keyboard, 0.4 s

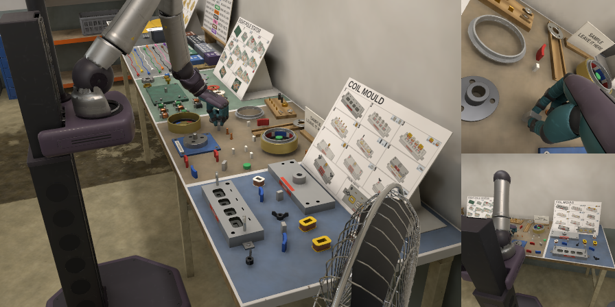R -70 676 1547, 0 100 0, 100 0 -7, 0, tips 15 38 124, 16 58 125, 7 44 72, -10 40 64, -21 39 57. Base. Camera 706, -2 46 89, 100 4 0

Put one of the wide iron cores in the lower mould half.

> r36 index 0 -1 0 middle 0 0 -5 ring 0 0 -4 little 0 0 -3
